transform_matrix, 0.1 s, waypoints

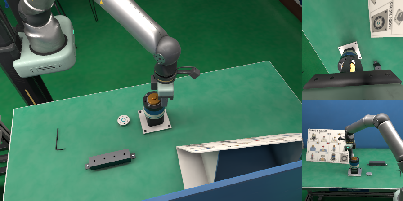R 444 -462 146, 0 0 -100, -22 -97 0, 12. Camera 291 -962 827, 13 60 -79, 97 -23 -2
matrix: 0.975 -0.224 -0.002 0.444 -0.224 -0.975 -0.001 -0.462 -0.002 0.002 -1.000 0.146; gripper: 0.012

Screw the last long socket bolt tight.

matrix: 0.987 -0.164 -0.002 0.443 -0.164 -0.987 -0.001 -0.463 -0.002 0.002 -1.000 0.146; gripper: 0.000
